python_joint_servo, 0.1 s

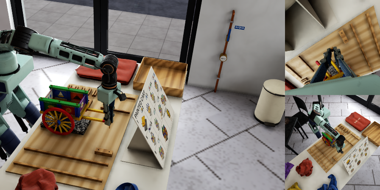R joints -137 -63 -124 62 -50 76 23, 638 -193 146, 0 -1 -100, -29 -96 1, 11. Torso joints 364. Base. Camera 945 -1278 1070, -12 81 -57, 98 20 7
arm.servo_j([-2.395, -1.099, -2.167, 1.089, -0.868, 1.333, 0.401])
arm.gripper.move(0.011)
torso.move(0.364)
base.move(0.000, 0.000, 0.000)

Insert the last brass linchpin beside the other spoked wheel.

arm.servo_j([-2.399, -1.020, -2.131, 1.220, -0.838, 1.326, 0.717])
arm.gripper.move(0.000)
